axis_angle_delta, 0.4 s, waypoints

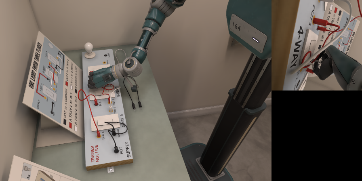R 496 -378 63, 38 -79 -49, 90 43 0, 0, tips 18 36 106, 19 55 109, 6 45 63, -10 43 56, -22 42 51. Base. Camera 609 395 787, -28 -63 -72, -92 39 1

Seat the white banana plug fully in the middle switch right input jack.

position: 0.2 0.1 -0.2; rotation: 0.00 0.00 1.00 8.1; thumb: 0.2 2.1 -1.3; index: 0.4 -2.1 -1.6; middle: 0.0 0.0 0.1; ring: 0.0 0.0 0.0; little: 0.0 0.0 0.1
base: 0.0 0.0 0.0
